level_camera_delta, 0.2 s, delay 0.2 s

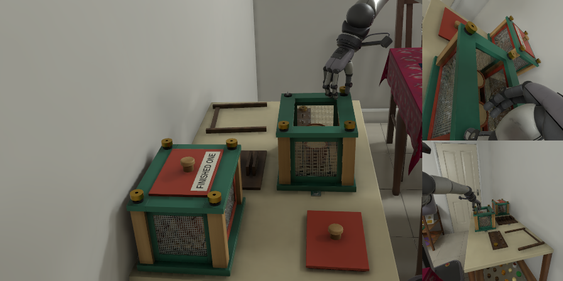R 295 483 1213, 0 100 0, -78 1 -63, 33, tips 21 16 104, 20 61 105, 5 62 105, -8 34 55. Base. Camera 661, -4 44 90, 100 9 0

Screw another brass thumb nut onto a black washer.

R497500515500468500495t491504500i500500500m500500500r500500499 B500500500
